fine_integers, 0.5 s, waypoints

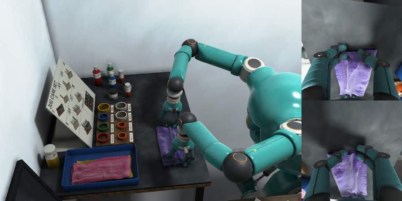R 515 -123 21, 10 1 -100, -100 -2 -10, 24, tips 0 -22 146, 12 21 147, -12 18 146. L 507 122 22, 10 0 -99, 99 2 10, 24, tips 0 22 145, 12 -21 147, -12 -18 146. Base. Camera 692 1071 1110, -6 -79 -61, -100 9 -3
51494,-12312,2148,-21939,21409,-930,2431,0,-2203,14585,1152,2054,14662,-1151,1821,14614,50661,12196,2165,21501,21862,1056,2432,0,2187,14549,1152,-2063,14668,-1151,-1846,14598,0,0,0

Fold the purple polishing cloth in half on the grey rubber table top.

50565,-12706,2061,-21951,21418,-932,2649,0,-2199,14590,1151,2085,14666,-1151,2234,14709,50020,12644,2125,21520,21855,1071,2696,0,2244,14531,1152,-2051,14673,-1152,-2402,14741,18,-1,-4
